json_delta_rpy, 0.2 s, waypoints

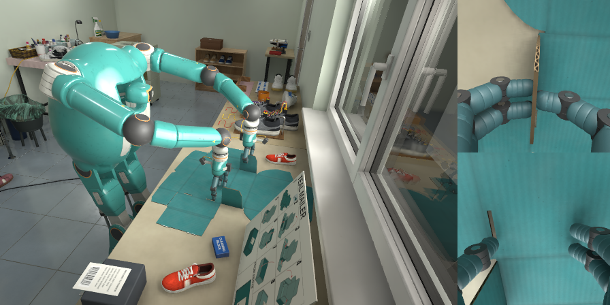R 526 -71 785, 0 -1 -100, 0 100 -1, 72, tips 0 -45 146, 12 44 147, -12 44 147. L 588 144 816, 0 1 -100, 1 -100 -1, 0, tips 0 9 129, 12 -7 130, -12 -7 130. Base. Camera 800 -933 1476, -23 84 -49, 95 30 6

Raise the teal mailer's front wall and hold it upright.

{"right": {"position": {"x": -1.5, "y": -0.3, "z": -0.3}, "thumb": {"thumb_x": 0.0, "thumb_y": -0.3, "thumb_z": 0.0}, "index": {"index_x": 0.0, "index_y": -0.4, "index_z": 0.0}, "middle": {"middle_x": 0.0, "middle_y": 0.3, "middle_z": 0.0}}, "left": {"position": {"x": -1.4, "y": -0.4, "z": -0.4}, "thumb": {"thumb_x": 0.0, "thumb_y": -17.4, "thumb_z": -13.5}, "index": {"index_x": 0.0, "index_y": 13.7, "index_z": -9.6}, "middle": {"middle_x": 0.0, "middle_y": 13.4, "middle_z": -9.4}}}
